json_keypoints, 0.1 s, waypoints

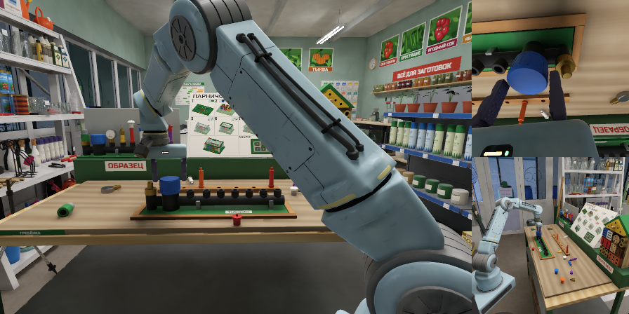R 636 -3 114, 0 0 -100, 60 80 0, 62. Base. Camera 42 324 288, 67 -72 -18, -73 -69 0
{"arm": {"points": [636.0, -3.4, 233.9, 611.6, -36.1, 113.7, 660.7, 30.1, 114.1]}, "base": [0.0, 0.0, 0.000]}

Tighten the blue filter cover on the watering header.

{"arm": {"points": [611.7, 0.9, 233.9, 620.9, -38.8, 113.8, 602.1, 41.4, 114.1]}, "base": [-0.1, 0.0, 0.000]}
